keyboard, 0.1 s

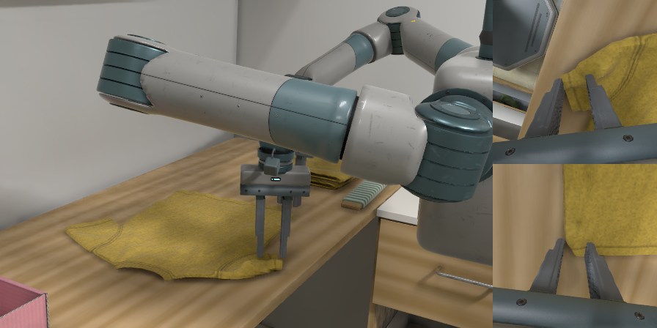R 120 528 1462, 0 100 0, -84 0 54, 30. L 68 527 1169, 0 100 0, -100 0 -2, 33. Base. Camera 1372, 1 29 96, 100 -4 0

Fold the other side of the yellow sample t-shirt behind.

R> q2 x1 L> q2 x3
